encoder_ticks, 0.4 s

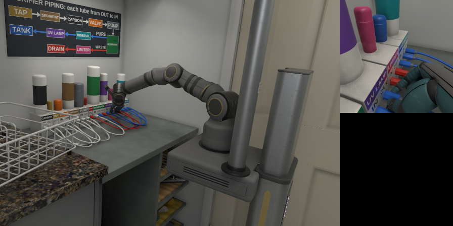R joints 16 67 26 55 98 -46 -30, 722 -125 53, 66 8 -75, -4 -99 -14, 0, tips 10 33 102, 13 53 105, 5 38 53. Torso joints 580. Base. Camera -251 924 447, 48 -84 -26, -85 -52 9
2235,2816,2349,2669,3165,1519,1706,0,10,33,102,13,53,105,5,38,53,580,0,0,2048

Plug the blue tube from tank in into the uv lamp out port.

2243,2807,2344,2689,3157,1530,1713,0,17,57,89,19,23,88,5,38,53,580,0,0,2048
